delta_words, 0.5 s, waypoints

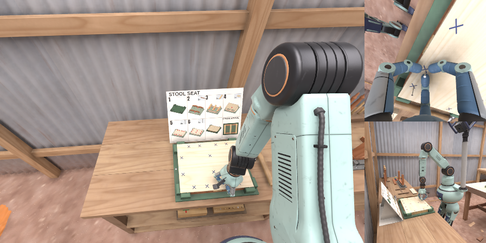R 204 742 274, 0 100 0, -9 0 100, 16, tips 0 -16 132, 13 8 132, -14 8 132. Base. Head -5 48. Camera 1563, 0 74 67, 100 0 0

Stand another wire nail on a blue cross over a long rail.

R right 5 up 65t500500500i501501500m500500499 B500500500
